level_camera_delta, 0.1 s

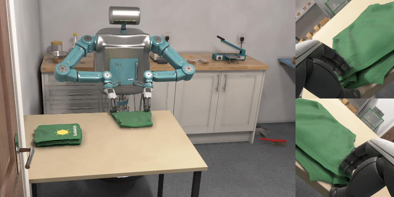R -172 832 1996, 12 98 -15, 25 -18 -95, 40, tips 15 19 124, 21 75 125, 4 74 126. L 26 831 2032, -5 98 -18, -16 17 97, 40, tips 15 -19 124, 21 -74 125, 4 -74 126. Base. Camera 856, 2 35 94, 100 -5 0

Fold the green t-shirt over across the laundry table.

R500501499500500500501t500500500i500500500m500500500 L501502499500500500501t500500500i500500500m500500500
